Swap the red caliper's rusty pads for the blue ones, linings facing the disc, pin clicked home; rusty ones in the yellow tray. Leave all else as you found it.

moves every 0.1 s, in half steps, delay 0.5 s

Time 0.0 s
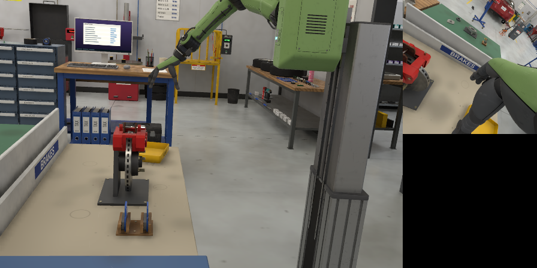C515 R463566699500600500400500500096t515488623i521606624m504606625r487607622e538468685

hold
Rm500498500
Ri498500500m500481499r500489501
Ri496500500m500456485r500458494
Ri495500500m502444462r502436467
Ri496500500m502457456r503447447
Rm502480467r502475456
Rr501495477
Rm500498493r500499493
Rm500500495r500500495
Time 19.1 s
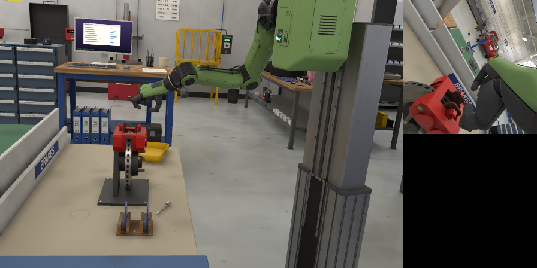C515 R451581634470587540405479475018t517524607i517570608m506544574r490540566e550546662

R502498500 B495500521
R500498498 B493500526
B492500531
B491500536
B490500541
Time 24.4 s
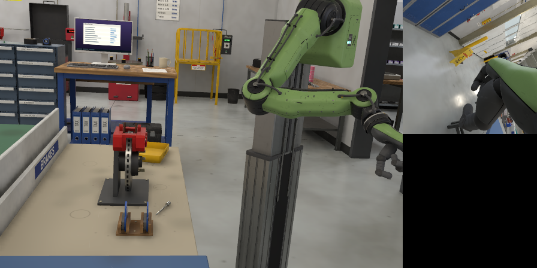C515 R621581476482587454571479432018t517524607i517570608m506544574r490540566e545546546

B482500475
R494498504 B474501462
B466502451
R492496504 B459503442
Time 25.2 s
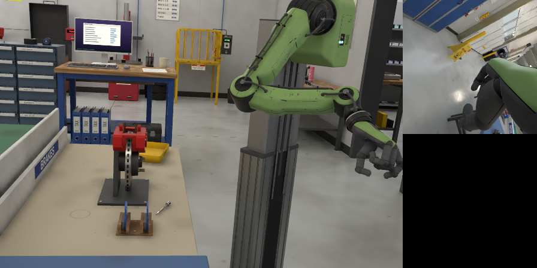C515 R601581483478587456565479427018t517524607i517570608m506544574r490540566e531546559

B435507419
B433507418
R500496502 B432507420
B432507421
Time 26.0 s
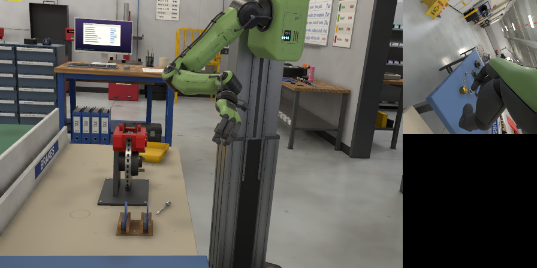C515 R512581535462587468530479407018t517524607i517570608m506544574r490540566e481546625

B444505438
R504500496 B449504444
B456504451
R502500496 B462503459
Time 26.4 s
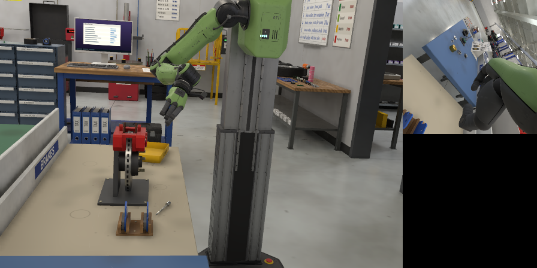C515 R468581588455587479504479402018t517524607i517570608m506544574r490540566e462545691

B469503469
R502500492 B477502479
B485502489
R502502492 B492502496
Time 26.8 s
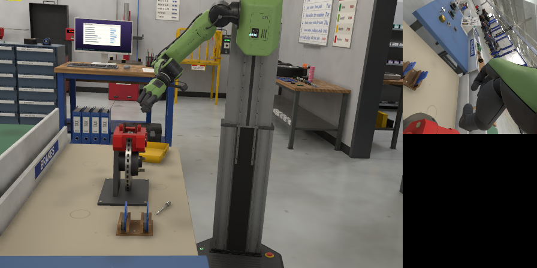C515 R448581631452587488486479403018t517524607i517570608m506544574r490540566e460546733

hold
hold
hold
hold
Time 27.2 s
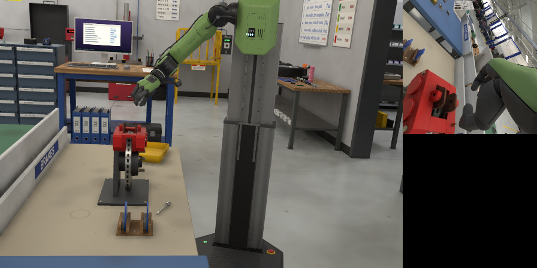C515 R441581652451587492477479405018t517524607i517570608m506544574r490540566e463546752

R500498502
hold
hold
hold
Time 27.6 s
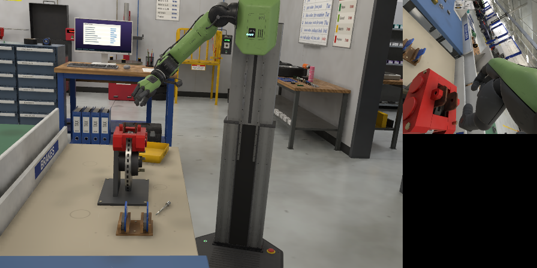C515 R442581651451587492478479405018t517524607i517570608m506544574r490540566e463546752

hold
B500500500
Rt500499501i499502502
Rt501493509i498510511
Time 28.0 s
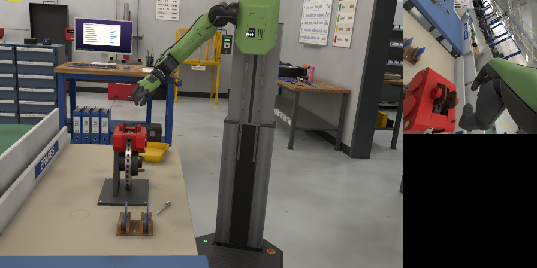C515 R441581652451587492477479405018t517524607i517570608m506544574r490540566e463546752

Rt502480517i498523517
Rt499470516i499530513
Rt500472508i501524504
Rt498483501i501513499
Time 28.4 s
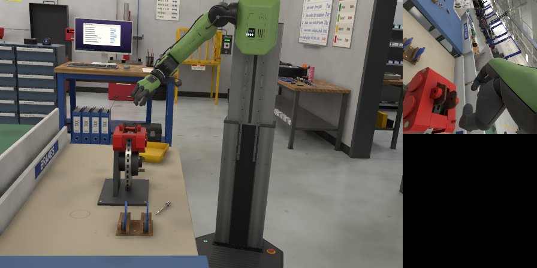C515 R441581652451587493477479405018t517524607i517570608m506544574r490540566e463546752

Rt498492498
hold
hold
hold
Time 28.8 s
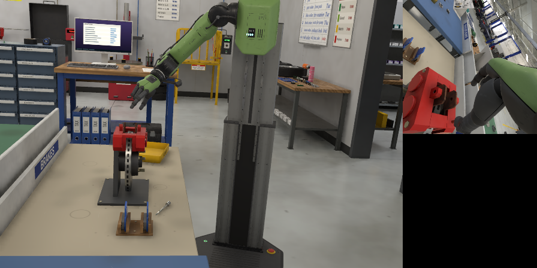C515 R441581652451587493477479405062t517496625i515602625m506544574r490540566e463546752

R502504496504494506500t500509501i500495501
R502506490510488510500t500511501i500488501
R502508486514484514500t500514501i500488501
R502510482516480518500t500512500i500492499
R504512482516480518500t500506500i500498499
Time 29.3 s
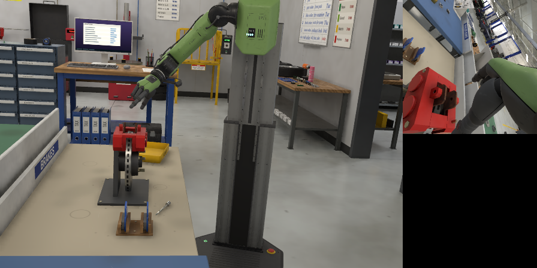C515 R441581652451587493477479405071t515488623i515604624m506544574r490540566e463546752

R506512482514480516500t500505500i500496500
R506512482514480516500t500506500i500495500
R504510484512482514500t500516499i500485500m500500498r500500498
R504510486510486512500t500504500i500496500m501500500r500499500
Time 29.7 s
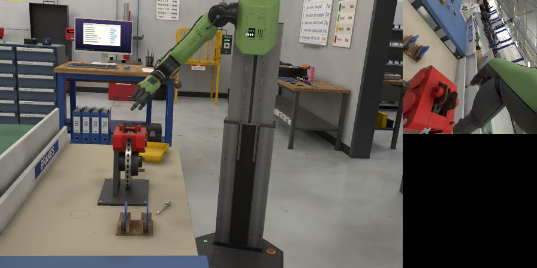C515 R441582650446584494486484402055t515499624i515593626m506544574r490540566e466549750

R504510490508490508500t500496500i500502500m500500501r500500501
R504506494504494504500m500500501
hold
hold
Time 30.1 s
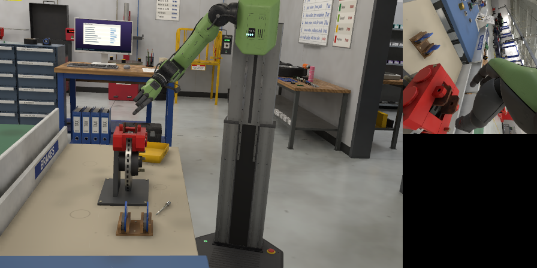C515 R442585646435576494504495400042t515508624i515586625m506544574r490540566e472555745

hold
R500524500500500496500t500501500
R500546500500500494500
R500550500500500494500
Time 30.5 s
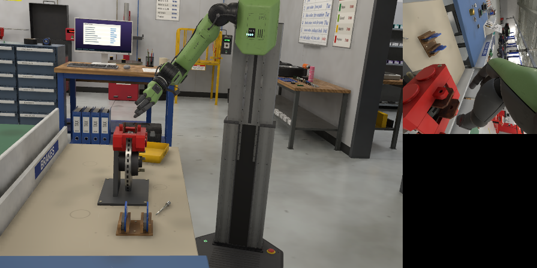C515 R443586644432572493511500401042t515508624i515585626m506543574r490540566e474556744

R500544498500500496500
R500538500500500496500
R500528500
R502516500500500498500
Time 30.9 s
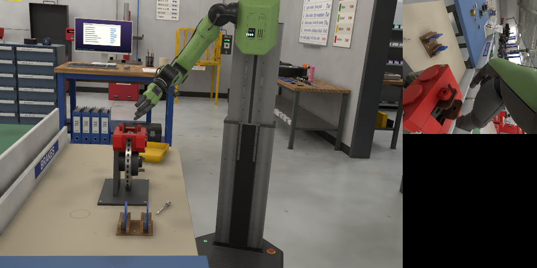C515 R443591644433574493511500401042t515508624i515586625m506544574r490540566e476558744

hold
hold
R500498500
hold
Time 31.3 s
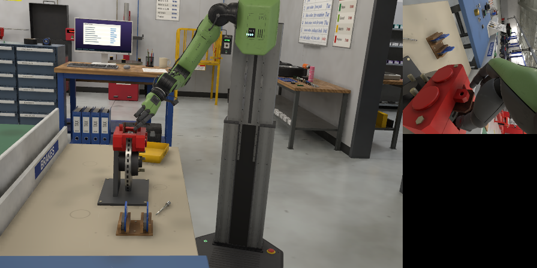C515 R442599644435576493511500401042t515508624i515586625m506544574r490540566e478559743

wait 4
Rt500505500i500495500
hold
hold
Rt500504500i500495500
Ri500495500
Rt500503500i500495500
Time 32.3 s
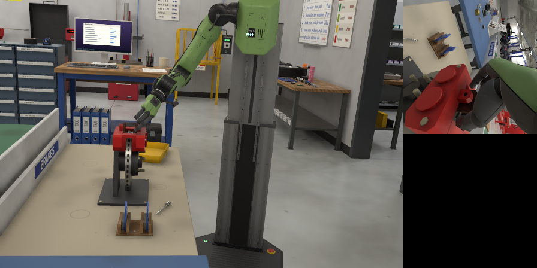C515 R442600644436576493511500401042t515508624i515586625m506544574r490540566e479559743

Rt500504500i500495500
Rt500504500i499500500
Rt500499500
Rt500506499i500493499m500500499r500500499
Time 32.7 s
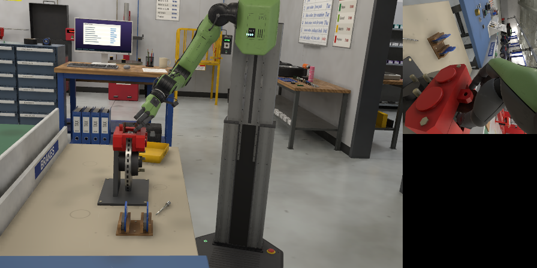C515 R442600644436576493511500401033t515514624i515580626m506544574r490540566e479559743

Rt501513498i502485497m500500497r500500497
Rt501519497i502480496
R500492500m500500497r500500497
R500480500500500502500t501519496i502481496m500500497r500500497
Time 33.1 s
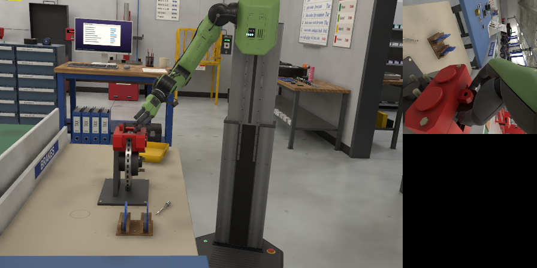C515 R442600644436576493511500401030t515516624i515578626m506544574r490540566e479559743

R500468500500500504500m500500497
R502462500500500504500m500500497r500500497
R502458500500500504500m500500497r500500497
R502456500498500504500
R502452500498500506500m500500497r500501497
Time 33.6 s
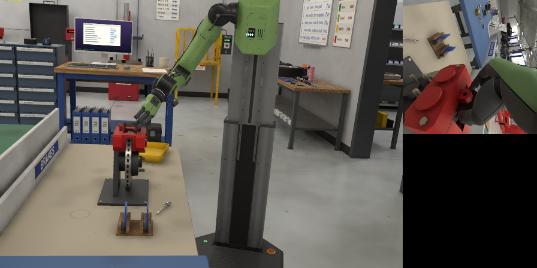C515 R442599644435576493511500401027t516517624i515575625m506544570r490540563e478559743

R502448500500500506500
R500438498500500508500m500500497
R500430498502500512500m500501498r500501499
R496430510510502514500
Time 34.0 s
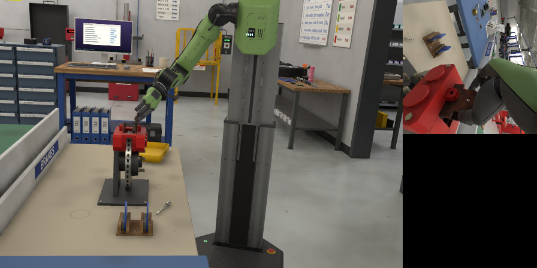C515 R442590644433574493511500401027t516518624i515575625m506544567r490540559e475557744

R487440534518506514500
R483458562520514510500
R486478586516526502500
R490492598508532496500
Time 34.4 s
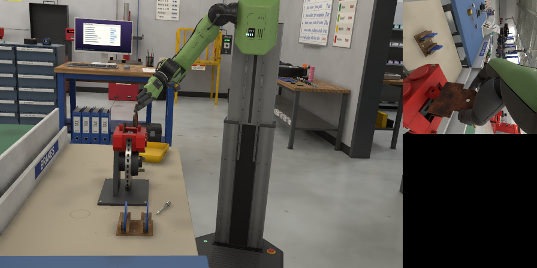C515 R442577644429570493511501401027t516518624i515575625m506544564r490542557e471555743

R496502600500536494500
R500510594494536492500
R502520586490534490500
R504532576486532488500
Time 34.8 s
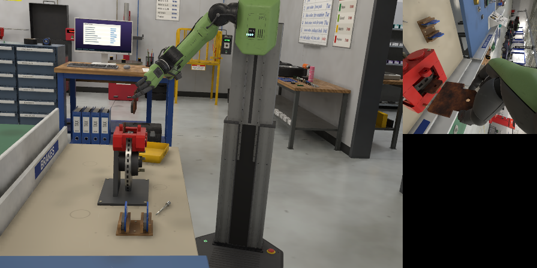C515 R440568653424564506503513401027t516518624i515575625m506545563r490542556e466551743

R506544568482528484500
R509560562483524478500
R509576556485520474500
R505586552487514470500
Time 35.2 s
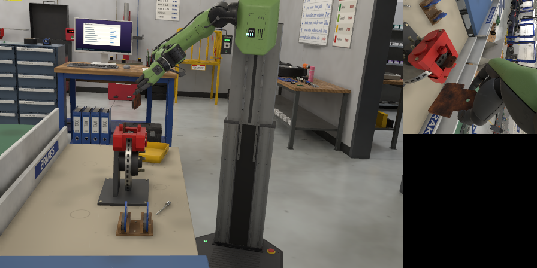C515 R439570677433570525476511404027t516518624i515575625m506545563r490542556e454533758

R501592550489510468500
R495592552493506466500
R491590558495504468500
R487586562497500468500
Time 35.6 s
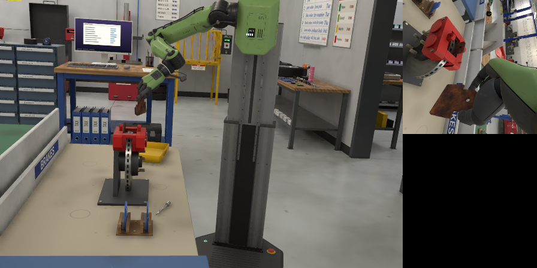C515 R440583691449582526460504409027t516518624i515575625m506545563r490542556e447516765

R484580568497498470500
R480572574497496472500
R478564580495492474500
R476556585495488476500
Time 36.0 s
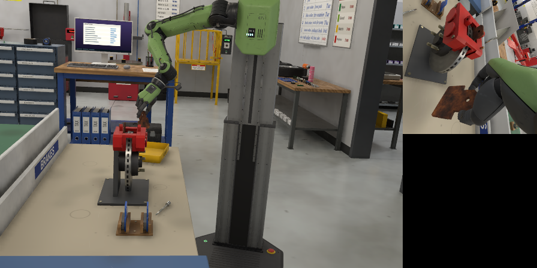C515 R440604702471593523457509410027t516518624i515575625m506545563r490542556e446509768

R478546592493486478500
R482538596488486482500
R488528602486484486500
R494520602484482490500
